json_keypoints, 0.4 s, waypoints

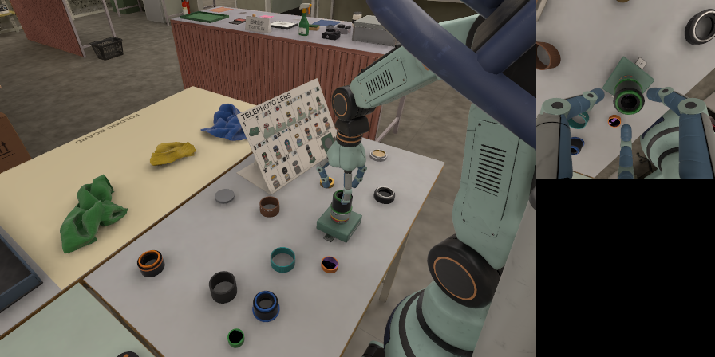R 295 -135 140, 1 0 -100, -100 -9 -1, 69, tips 0 -42 146, 37 21 146, -36 22 147. Base. Camera 38 500 701, 49 -62 -62, -80 -60 -4
{"arm": {"points": [294.4, -134.6, 259.5, 339.2, -130.6, 139.8, 250.8, -138.8, 139.3], "thumb": [0.0, -42.3, 146.3], "index": [37.1, 20.7, 146.2], "middle": [-36.3, 22.1, 146.6]}, "base": [0.0, 0.0, 0.000]}

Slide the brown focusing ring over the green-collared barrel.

{"arm": {"points": [443.4, -88.9, 221.6, 486.6, -73.9, 101.8, 400.9, -103.9, 101.5], "thumb": [0.0, -43.7, 146.1], "index": [38.0, 20.9, 146.4], "middle": [-37.5, 21.8, 146.3]}}
